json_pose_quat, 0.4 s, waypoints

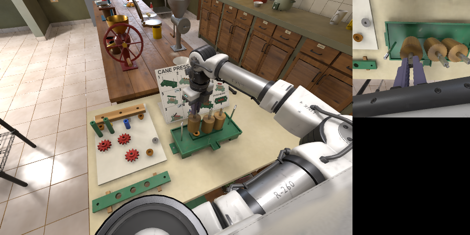R 617 -266 230, 1 0 -100, 25 -97 0, 9. Base. Head -22 49. Camera 242 -30 680, 61 -25 -75, -37 -93 0
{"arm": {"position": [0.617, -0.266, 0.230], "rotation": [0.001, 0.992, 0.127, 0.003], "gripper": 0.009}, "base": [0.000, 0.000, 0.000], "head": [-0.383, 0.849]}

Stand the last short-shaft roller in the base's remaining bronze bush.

{"arm": {"position": [0.607, -0.275, 0.223], "rotation": [0.001, 0.992, 0.128, 0.001], "gripper": 0.000}, "head": [-0.367, 0.848]}
